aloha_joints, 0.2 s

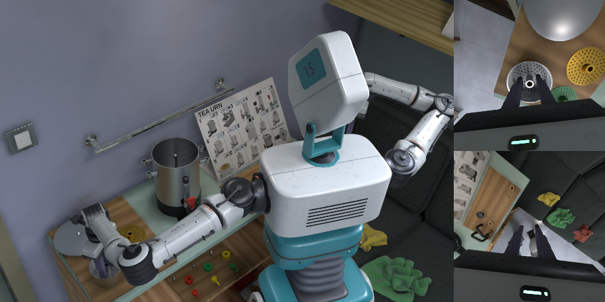R joints 103 58 -82 120 -74 103 -78, 370 -241 288, 0 0 -100, -61 -79 0, 32. L joints 107 117 -121 96 -99 74 -142, 204 631 41, 0 0 -100, 82 -57 0, 36. Torso joints 364. Base. Camera -824 520 1384, 73 -21 -65, -26 -97 1
[1.861, 2.033, -2.121, 1.670, -1.730, 1.298, -2.484, 0.28, 1.803, 1.015, -1.426, 2.090, -1.289, 1.801, -1.370, 0.25, 0.364, 0.000, 0.000, 0.000]

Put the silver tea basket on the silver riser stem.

[1.861, 2.036, -2.119, 1.671, -1.729, 1.297, -2.485, 0.07, 1.802, 1.015, -1.426, 2.090, -1.289, 1.801, -1.370, 0.25, 0.364, 0.000, 0.000, 0.000]
